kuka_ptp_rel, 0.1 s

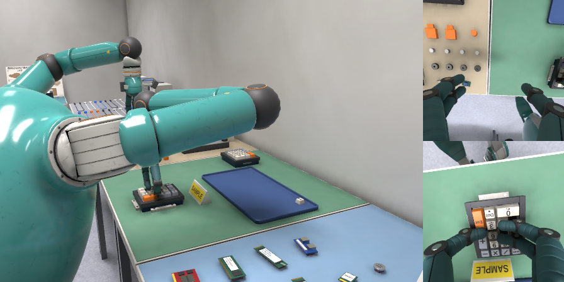R joints 119 54 -74 136 97 -87 46, 329 -67 35, 0 0 -100, 47 88 -1, 16, tips 0 -19 130, 12 15 131, -12 12 130. L joints 130 75 -73 108 -69 99 -49, 473 186 171, 1 0 -100, -41 -91 0, 97, tips 0 58 145, 12 -57 146, -12 -57 147. Torso joints 342. Base. Camera -238 -799 417, 71 65 -26, 67 -74 -3

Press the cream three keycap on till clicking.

R: GRIP(20.9)
L: GRIP(97.8)
